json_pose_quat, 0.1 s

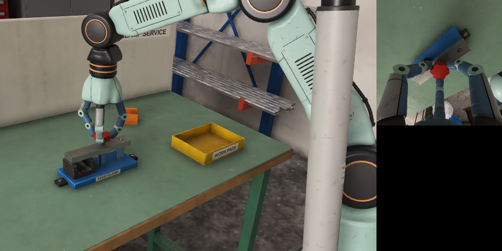R 451 279 97, -1 0 -100, -92 -39 0, 34, tips 0 -24 145, 22 13 146, -22 14 146. Base. Camera -306 719 536, 66 -63 -42, -65 -75 11
{"arm": {"position": [0.451, 0.279, 0.097], "rotation": [0.001, -0.834, 0.551, 0.004], "gripper": 0.034, "thumb": [0.000, -0.024, 0.145], "index": [0.022, 0.013, 0.146], "middle": [-0.022, 0.014, 0.146]}, "base": [0.000, 0.000, 0.000]}

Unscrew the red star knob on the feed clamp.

{"arm": {"position": [0.451, 0.279, 0.096], "rotation": [-0.001, -0.834, 0.551, 0.004], "gripper": 0.052, "thumb": [0.000, -0.034, 0.146], "index": [0.031, 0.017, 0.146], "middle": [-0.031, 0.018, 0.146]}}
